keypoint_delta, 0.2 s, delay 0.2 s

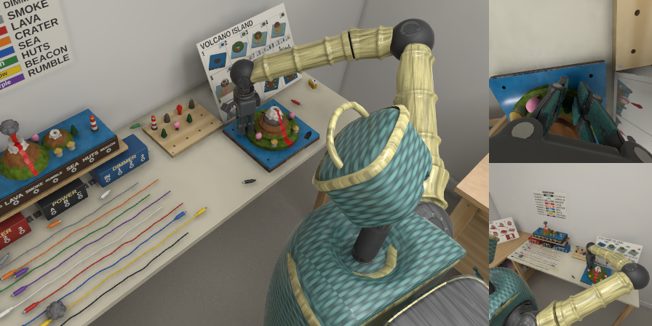R 75 1140 1139, 8 100 2, -29 0 96, 19. Base. Camera 1204, 5 76 65, 100 -6 0

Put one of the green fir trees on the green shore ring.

R500499499504501489497501513 B500500500
